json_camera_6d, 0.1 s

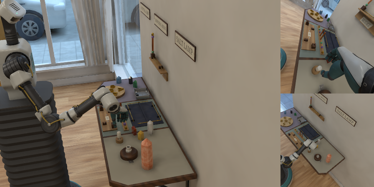R -127 163 1761, 2 87 49, 32 -47 82, 42, tips 15 18 125, 21 75 125, 4 75 125, -13 76 122, -28 78 109. Base. Camera 1049, -4 -89 -44
{"arm": {"position": [-0.127, 0.163, 1.761], "rotation": [-0.948, -0.141, 0.286, 0.318, -0.475, 0.821], "gripper": 0.042, "thumb": [0.015, 0.018, 0.125], "index": [0.021, 0.075, 0.125], "middle": [0.004, 0.075, 0.125], "ring": [-0.013, 0.076, 0.122], "little": [-0.028, 0.078, 0.109]}, "base": [0.000, 0.000, 0.000]}

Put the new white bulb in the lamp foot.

{"arm": {"position": [-0.128, 0.178, 1.767], "rotation": [-0.981, -0.060, 0.186, 0.193, -0.452, 0.871], "gripper": 0.042, "thumb": [0.016, 0.018, 0.124], "index": [0.021, 0.075, 0.125], "middle": [0.004, 0.075, 0.125], "ring": [-0.013, 0.075, 0.122], "little": [-0.028, 0.078, 0.109]}, "base": [0.000, 0.000, 0.000]}
